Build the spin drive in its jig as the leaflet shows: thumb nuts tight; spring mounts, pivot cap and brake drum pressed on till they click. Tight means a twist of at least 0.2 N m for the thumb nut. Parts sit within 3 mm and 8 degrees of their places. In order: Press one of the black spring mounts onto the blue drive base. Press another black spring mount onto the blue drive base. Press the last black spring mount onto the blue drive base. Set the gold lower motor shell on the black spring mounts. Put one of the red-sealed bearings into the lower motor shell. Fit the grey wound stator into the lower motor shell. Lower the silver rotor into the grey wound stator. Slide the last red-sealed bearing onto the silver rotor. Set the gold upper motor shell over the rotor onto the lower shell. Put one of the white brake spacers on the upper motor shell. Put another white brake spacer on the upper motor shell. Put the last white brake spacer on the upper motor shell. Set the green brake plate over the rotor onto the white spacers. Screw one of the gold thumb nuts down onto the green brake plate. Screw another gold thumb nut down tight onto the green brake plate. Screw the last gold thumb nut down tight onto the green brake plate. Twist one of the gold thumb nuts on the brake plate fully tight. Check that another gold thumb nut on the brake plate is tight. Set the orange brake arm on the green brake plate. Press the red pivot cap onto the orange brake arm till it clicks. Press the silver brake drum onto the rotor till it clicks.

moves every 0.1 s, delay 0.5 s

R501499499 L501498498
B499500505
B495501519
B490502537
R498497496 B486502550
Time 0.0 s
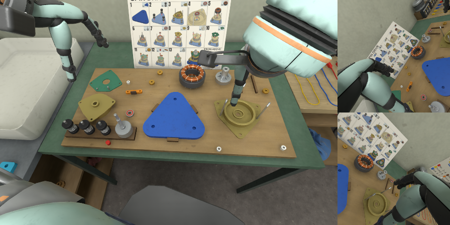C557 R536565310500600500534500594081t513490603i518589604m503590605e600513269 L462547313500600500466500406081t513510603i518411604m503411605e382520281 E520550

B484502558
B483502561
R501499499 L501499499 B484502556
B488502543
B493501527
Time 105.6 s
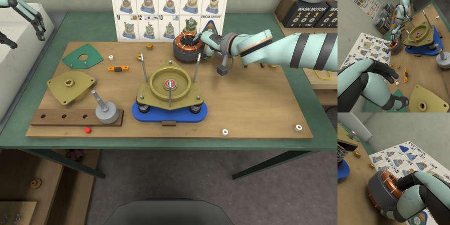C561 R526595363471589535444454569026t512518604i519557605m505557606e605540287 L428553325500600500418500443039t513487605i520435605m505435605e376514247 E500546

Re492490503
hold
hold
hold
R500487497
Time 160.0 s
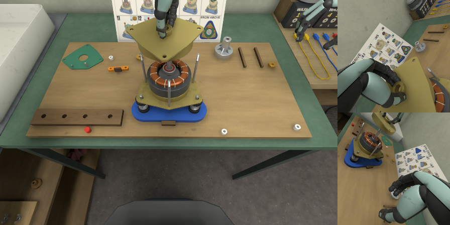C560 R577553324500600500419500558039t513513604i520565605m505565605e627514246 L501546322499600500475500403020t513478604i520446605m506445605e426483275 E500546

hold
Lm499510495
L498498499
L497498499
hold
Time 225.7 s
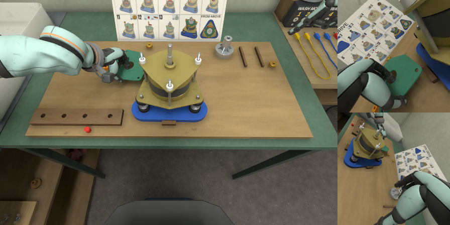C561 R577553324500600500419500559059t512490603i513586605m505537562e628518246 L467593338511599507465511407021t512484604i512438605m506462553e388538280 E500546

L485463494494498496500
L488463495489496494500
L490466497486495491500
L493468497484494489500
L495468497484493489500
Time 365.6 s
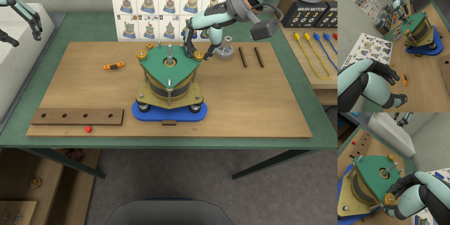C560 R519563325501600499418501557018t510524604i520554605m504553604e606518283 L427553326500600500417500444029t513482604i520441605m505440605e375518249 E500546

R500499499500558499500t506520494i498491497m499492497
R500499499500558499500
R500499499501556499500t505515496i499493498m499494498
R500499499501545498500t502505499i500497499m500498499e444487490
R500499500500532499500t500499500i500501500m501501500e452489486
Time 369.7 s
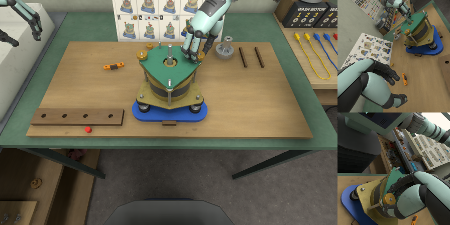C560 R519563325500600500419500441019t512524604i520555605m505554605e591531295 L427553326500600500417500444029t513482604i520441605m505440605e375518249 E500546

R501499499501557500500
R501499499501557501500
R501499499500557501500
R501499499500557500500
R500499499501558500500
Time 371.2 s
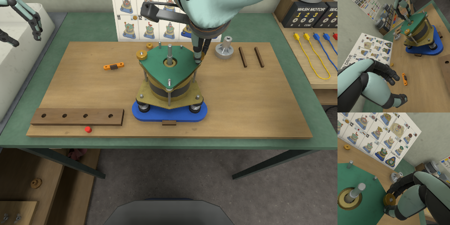C560 R519564325498600499552502585018t509524604i521554605m506555605e575493284 L427553326500600500417500444029t513482604i520441605m505440605e375518249 E500546

R502499499500461500500t500498500i500502500m500502500
R502499499501449500500t500498500i500502500
R501499498500444500500t500498500
R501499499500443500500
R501499499500442501500
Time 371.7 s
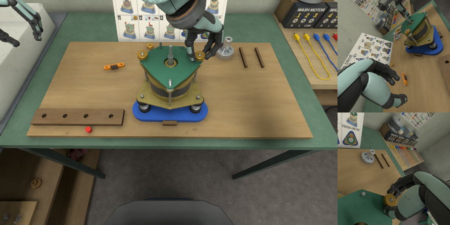C560 R520564325499600500593500536021t508522604i520556605m506556605e552484278 L427553326500600500417501444029t513482604i520441605m505440605e375518249 E500546

R501499499500443501500
R502499499501443501500
R502499499500443501500t501500500
R502499500500443501500m500501500
R500499499500442501500
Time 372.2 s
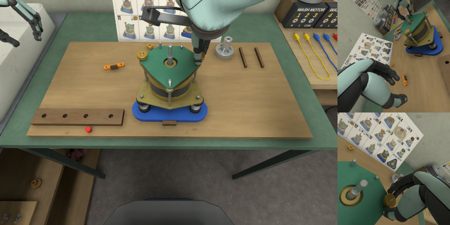C560 R519564325500600499527501596026t509519604i520558605m506558605e579491281 L427553326500600501417501444029t513482604i520441605m505440605e375518249 E500546

R498499498500442501500
R498499499500443501500t501500500
R500499499499443501500
R501499499499445501500t502500500e470520526
R500499499499454501500i500501500
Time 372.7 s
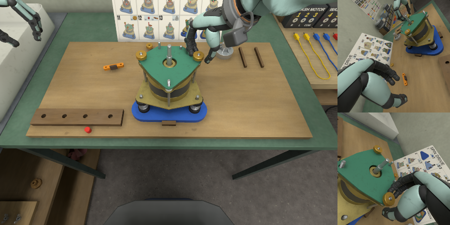C560 R519564325501600500427501569027t509519604i520559605m504558605e603510280 L427553326500600500417500444029t513482604i520441605m505440605e374518249 E500546

R499499499499467500500t502502500i499498500m500497500e473521519
R500499498500482499500t501504500i499496500m500495500
Rm500495500
Rt501504500i500498500m500495500
Rt501502500m500499500
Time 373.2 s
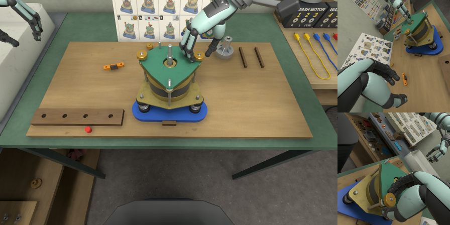C560 R519563325500600501405500469027t511519604i521558605m506559605e598526290 L427553326500600500417500444029t513482604i520441605m505440605e375518249 E500546

Rt501509498i500495499m500495498
Rt502517495i499492497m499492496
Rt502519494i499491497m499491496
R501499499500502500500t502519494i498490497m499490496
R501498499500509501500
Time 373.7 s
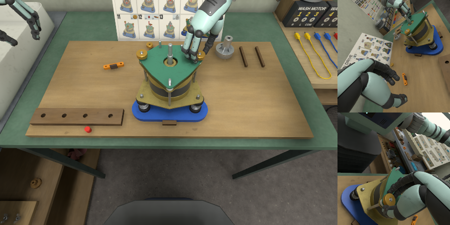C561 R519563324500600500419500441022t512522604i520556605m506555606e592530295 L427553325500600501417501444029t513482604i520441605m505440605e375518249 E500546

R501498499500518501500
R501499499500529500500
R501499499500537500500
R501499499500541500500
R501499499500540500500t502514496i499493498m500493497
R501498499500533501500t501505499i500498499m500497499
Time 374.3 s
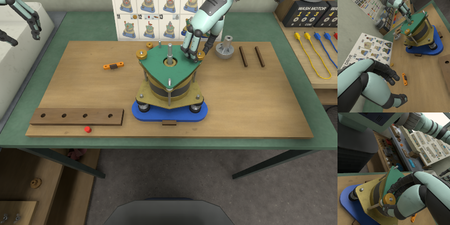C561 R519563324500600500414500449018t512524604i520555605m505554605e593530294 L427553325500600500417500444029t513482604i520441605m505440605e375518249 E500546

R501499499500524501500t500499500i500501500m500501500
R501498499500513501500t500499500i500501500m500501500
Rt501498500i500502500m500502500
Ri500502500m500502500
hold
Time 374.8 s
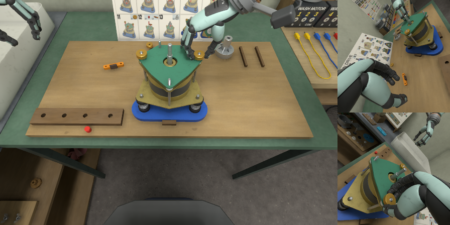C561 R519563324500600500401501516018t512523604i520555605m505554605e604526287 L427553326500600500417501444029t513482604i520441605m505440605e375518249 E500546

R500499499501496499500t500498500i500502500m500502500
R500499499501481499500t500498500m500502500
R500499498500467499500t501503500i500498500m501497500
R500499499500475500500t501505500i500496500m501495500
hold
R501499498500499500500t500499500i500496500
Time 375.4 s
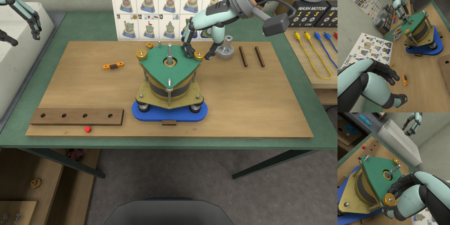C561 R519563324499600500405499532024t512521604i520558605m505557605e606523284 L427553326500600500417500444029t513482604i520441605m505440605e375518249 E500546

R501499498t500501500i500501500m500499500
Rt501513497i499496499m499494498
Rt502525492i498491497m499489495
Rt503531487i498486495m499485493
R501499499500504500500
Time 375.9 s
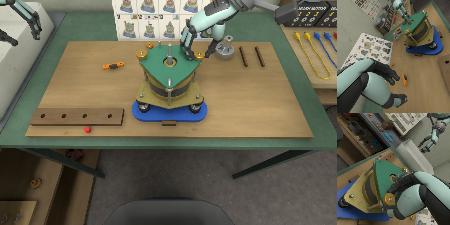C561 R519563324500600501400500498022t513521605i520556605m506555605e603527287 L427553326500600500417500444029t513482604i520441605m505440605e375518249 E500546

R500499498500525499500i498485495m500485493
R500499498500547499500
R499499497501556500500
R499499497501557501500
R499499499501557501500
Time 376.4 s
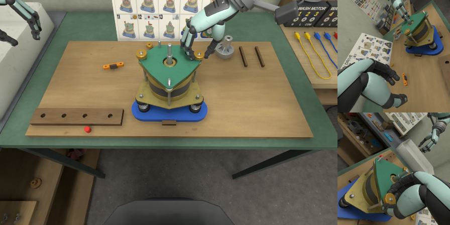C561 R519563324500600500400500499018t514524604i520555605m505554605e603527288 L427553326500600500417500444029t513482604i520441605m505440605e374518249 E500546

R499498500501554501500t506522492i498491497m499488495
R499498500502534500500t503508498i499497499m500496499
R500498499501513500500t501500500i500501500m500501500
Rt501499500i500502500
Rt502499500i500503500m500502500
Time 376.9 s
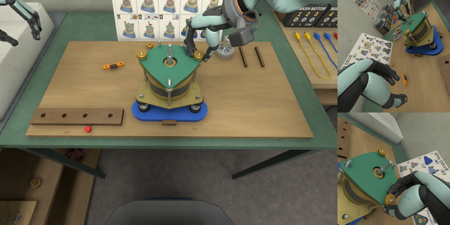C561 R519563324501600499437501578017t509524604i520553605m506555605e604515282 L427553326500600500417500444029t513482604i520441605m505440605e375518249 E500546

Rt502499500i500503500m500502500
Rt501497500i500504500m500504500
Rt501497500
Rt501497500i500501500m500501500
Rt502498500i500501500
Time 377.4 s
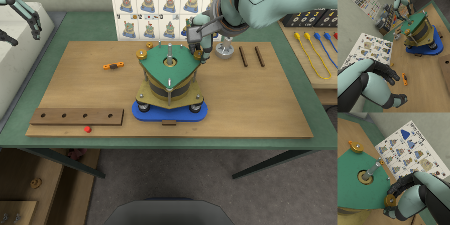C561 R518563324500600500474500597021t508522604i520555605m506556605e597506283 L427553326500600500417500444029t513482604i520441605m505440605e375518249 E500546

Rt502499500
R502499499t502500500i500501501m500501500
R503499500t502503501i500499501m500497500
Rt501505500i500497500m500495500
Rt501505500i500495500
Rt501505500i500495500m500495500
Rt501500500i500495500m500495500
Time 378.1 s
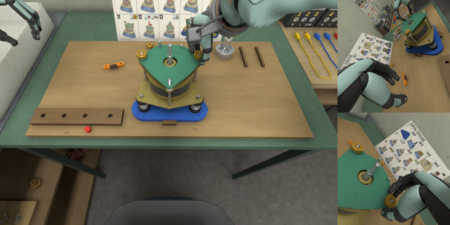C561 R519563324500600500474500597029t511518604i520559605m506559605e596506283 L427553326500600500417500444029t513482604i520441605m505440605e375518249 E500546

Ri500497500m500499500
Rt501512497i499495499m499495498
R501499498t502524492i498490497m499490495
R501499498500504500500t503532487i498486495m499486493
R500499499500524500500i498486494
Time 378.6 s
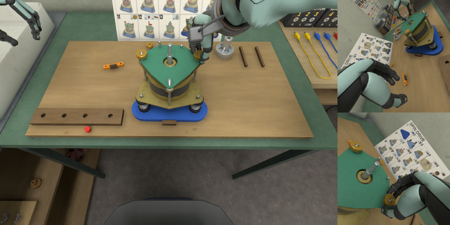C561 R519563325500600500474500597021t513521605i520555606m506555606e597507283 L427553326500600500417500444029t513482604i520441605m505440605e375518249 E500546

R499499499500546500500i497484494m499485493
R498499500500556500500i497486495e438463502
R499499501501558499500t507530488
R500499500501558499500
R501498500501555500500t507523492i498490497m500488495
R501498500501534500500t503508498i499497499m500495498
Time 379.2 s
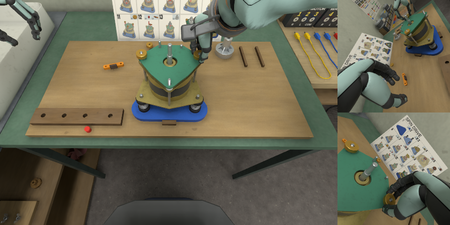C561 R519563324500600500490500599017t511524604i521553605m505554605e593504284 L427553326500600500417500444029t513482604i520441605m505440605e374518249 E500546

R500498500501512499500t500499500i499500500m501500500
Rt500498500i500501500m500501500
Rt500498500i500502500m500501500
Rt501498500i500502500m500502500
Rt502496500i500505500m500505500
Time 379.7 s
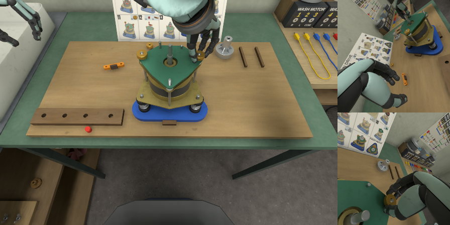C560 R519563325500600500582500557017t509524604i521552605m504554605e561488282 L427553326500600500417500444029t513482604i520441605m505440605e375518249 E500546

Rt503497500i500505500m501505499
Rt503498500m501503499
Rt503500500m501500500
hold
hold
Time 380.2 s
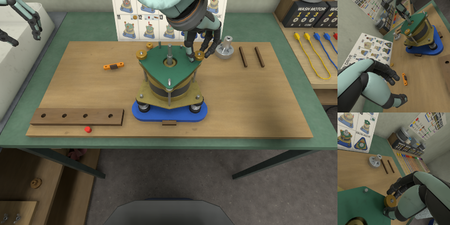C560 R519563325501600501588499548023t508520604i521555605m504557606e557487281 L427553326500600500417500444029t513482604i520441605m505440605e375518249 E500546

R503499498500488501500i499500500
R504499497499474501500
R504499497499461501500
R502499498500451501500e557525510
R501498499500446501500
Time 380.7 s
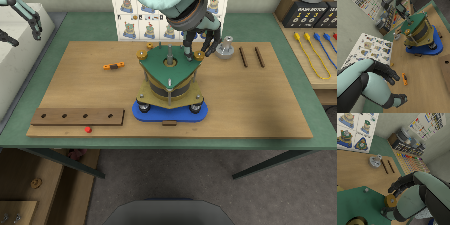C560 R519563325501600501588499548030t512518604i521560605m505560605e557487281 L427553326500600500417500444029t513482604i520441605m505440605e375518249 E500546

R501498500500444501500
R501499499500444501500
R502499499500445501500
R502499499500444501500
R501499499500444501500
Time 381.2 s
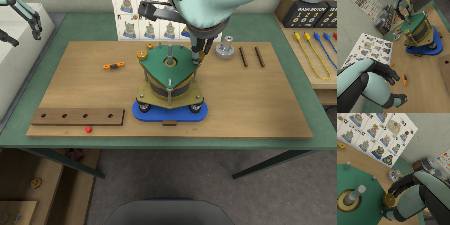C561 R519563324500600499539501592029t512518604i520560605m505560605e575492283 L427553326500600500417501444029t513482604i520441605m505440605e375518249 E500546

R501499500500445501500
R501499500500446502500
R500499500499456502500
R499499500499468502500e492515511
R499499499500483501500
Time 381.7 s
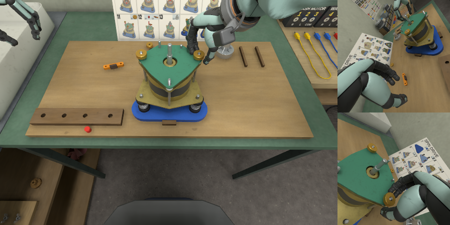C561 R519563324501600499438501578029t512518604i520560605m505560605e603512282 L427553326500600501417501444029t513482604i520441605m505440605e375518249 E500546

R500498498t500502500i500497500m500497500
Rt500504500i500495500m500495500
R501499499499500500500i500495500m500495500
Rt500504501i500499500m500499500
R501499499t500503500
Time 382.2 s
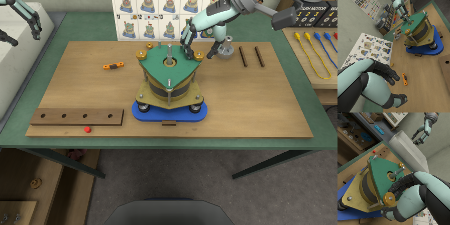C561 R519563325499600500401499510029t512518604i520560605m505560605e605525285 L427553326500600500417500444029t513482604i520441605m505440605e375518249 E500546

Rt500504500
Rt501506499i500495499m500495499
Rt502516495i499489497m500489496
Rt503526489i498483494m500484493
Rt503528488m500484493
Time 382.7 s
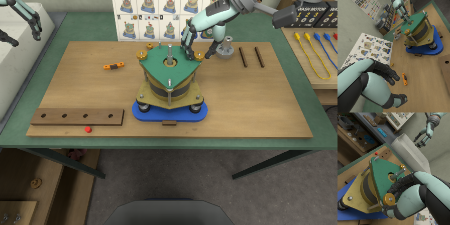C560 R519563325500600500400500508023t512522605i520557606m505557606e604526286 L427553326500600500417500444029t513482604i520441605m505440605e375518249 E500546

R501499498500504500500t502528487i498483494
R501499498500525500500t502528488
R500499497500546499500
R499499496500555500500t504528488i496485495
R499499497501558500500
R499499499500558500500t511528488m498483493
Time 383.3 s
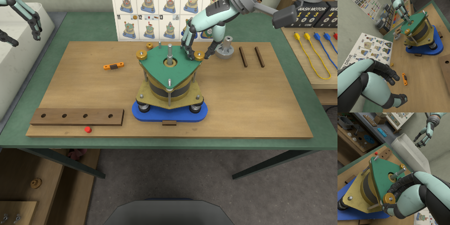C561 R519563325500600500400500508018t514525604i520555605m506555605e604526286 L427553326500600500417500444029t513482604i520441605m505440605e375518249 E500546

R499498500501555500500t509522492i498490497m498487495
R500498500502534500500t503508498i499497499m499495499
R500498500501512500500t499500500i500501500m500501500
Rt501499500i500502500m501502500
Rt502499500i500503500
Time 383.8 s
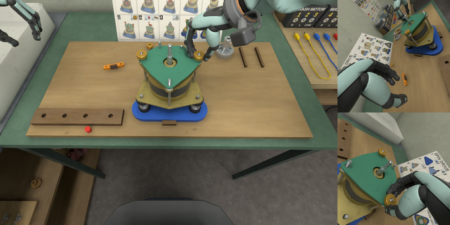C560 R519563324500600499437501577016t506525604i521553605m507556605e604513282 L427553326500600500417500444029t513482604i520441605m505440605e375518249 E500546

Rt502499500i500503500m500502500
Rt503495500i500505500m500504500
Rt505495500m499503500
Rt506496501i499503501
Rt504499501m499500500
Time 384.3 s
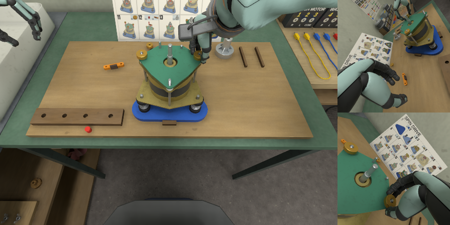C560 R519563324499600500484500599020t504523604i521554605m507557605e594504283 L427553326500600500417500444029t513482604i520441605m505440605e375518249 E500546

Ri499501500m499500500
Rt501501500
Rt501501500
hold
hold
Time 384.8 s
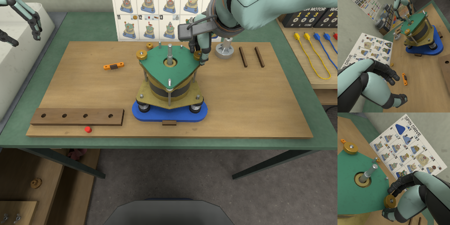C560 R518563325500600500484500599030t510518604i521559605m507561605e594504283 L427553326500600500417500444029t513482604i520441605m505440605e375518249 E500546

R503499499501490500500
R504499499501477500500
R503499498500465500500
R502499499499456500500
R501498499500451500500
R501498499500450501500
R501499500500451501500
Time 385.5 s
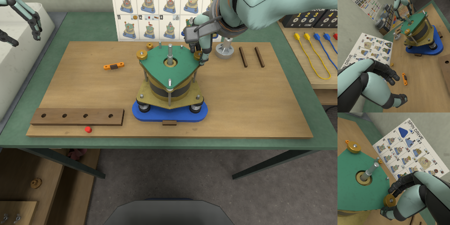C560 R519563324500600500473500596030t512518605i520560605m506561605e596505283 L427553326500600500417501444029t513482604i520441605m505440605e375518249 E500546

R500499500500452501500
R500499499499460501500
R500498499499472501500
R500498498500485500500
Rt500504500i500498500m500497500
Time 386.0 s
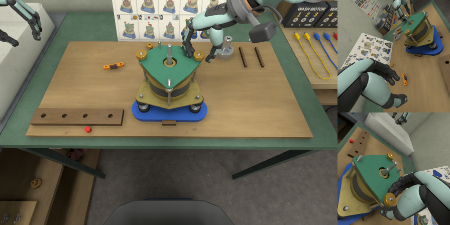C560 R519563324501600500410501543029t512518605i520560605m506560605e606518282 L427553326500600501417500444029t513482604i520441605m505440605e375518249 E500546

Rt500506500i500496500m500495500
Ri500496500m500495500
Rt500505500i500496500m500494500
Rt500500499i500496500m500500499
Rt501506498i500498499m500496498
